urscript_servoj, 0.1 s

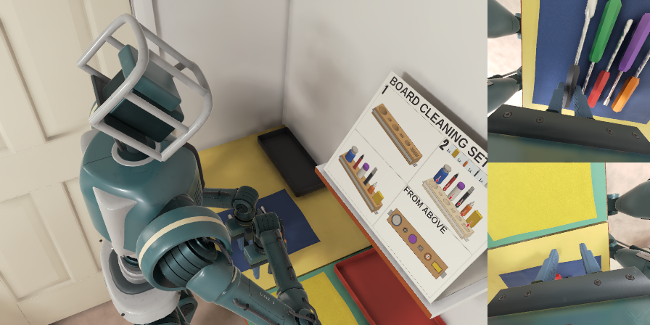R joints 41 32 -81 116 45 -92 -10, 294 -87 844, -1 -2 -100, -100 -1 1, 41. L joints 3 5 -42 107 6 -106 -47, 293 41 812, -1 0 -100, 100 0 -1, 19. Torso joints 491. Base. Camera -68 -767 2078, 28 64 -72, 91 -41 -1
servoj([0.7164, 0.5569, -1.4183, 2.0240, 0.7940, -1.6071, -0.1740]) # right
rq_move(160) # right
servoj([0.0448, 0.0839, -0.7271, 1.8725, 0.1066, -1.8528, -0.8144]) # left
rq_move(212) # left
set_torso([0.491])
set_base([0.000, 0.000, 0.0000])

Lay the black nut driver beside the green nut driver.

servoj([0.0513, 0.0839, -0.7255, 1.8186, 0.1098, -1.8036, -0.8207]) # left
rq_move(188) # left
